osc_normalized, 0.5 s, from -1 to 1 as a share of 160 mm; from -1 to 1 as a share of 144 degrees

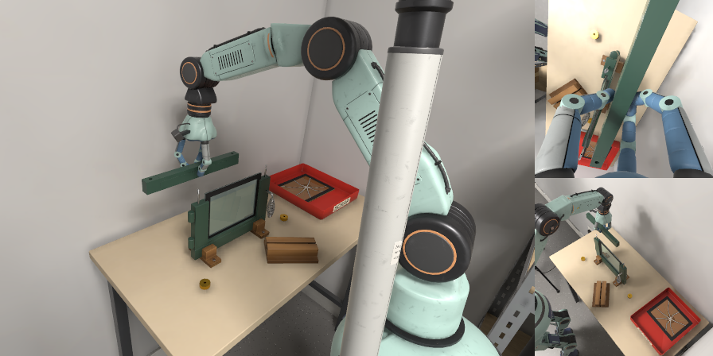R 500 259 1038, -5 5 -100, 99 15 -4, 15, tips 0 -21 146, 12 9 142, 4 9 143. Base. Camera -270 519 1450, 75 -47 -46, -48 -87 11

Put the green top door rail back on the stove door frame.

[0.002, -0.593, -0.018, 0.000, 0.000, 0.000, 0.38, 0.000, 0.000, 0.000, 0.000, 0.000, 0.000, 0.000, 0.000, 0.000, 0.000, 0.000, 0.000]
